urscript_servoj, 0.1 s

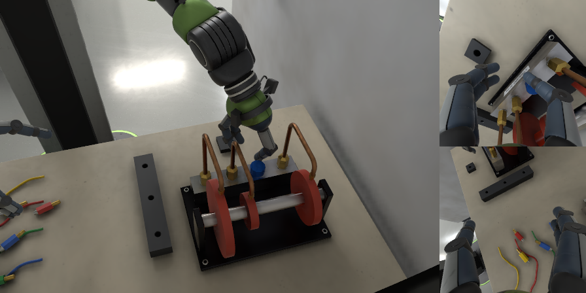R joints -1 10 76 57 -108 24, 522 -37 141, 26 63 -73, 87 -48 -11, 126, tips 0 -75 146, 12 74 147, -12 74 147. L joints 12 9 76 -14 -45 -163, 573 352 66, 1 6 -100, 91 40 3, 39, tips 0 26 145, 12 -30 147, -12 -30 146. Torso joints 829. Base. Camera 1002 99 658, -59 26 -76, 40 92 1
servoj([-0.0170, 0.1802, 1.3217, 0.9996, -1.8857, 0.4150]) # right
rq_move(0) # right
set_thumb([0.000, -0.075, 0.146]) # right
set_index([0.012, 0.074, 0.147]) # right
set_middle([-0.012, 0.074, 0.147]) # right
servoj([0.2067, 0.1602, 1.3201, -0.2504, -0.7838, -2.8362]) # left
rq_move(176) # left
set_thumb([0.000, 0.026, 0.145]) # left
set_index([0.012, -0.030, 0.147]) # left
set_middle([-0.012, -0.030, 0.146]) # left
set_torso([0.829])
set_base([0.000, 0.000, 0.0000])

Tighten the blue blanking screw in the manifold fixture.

servoj([-0.0171, 0.1791, 1.3234, 0.9996, -1.8858, 0.4154]) # right
servoj([0.1797, 0.2139, 1.2349, -0.3707, -0.7398, -2.7632]) # left
rq_move(167) # left
set_thumb([0.000, 0.030, 0.145]) # left
set_index([0.012, -0.029, 0.147]) # left
set_base([0.000, 0.000, -0.0002])
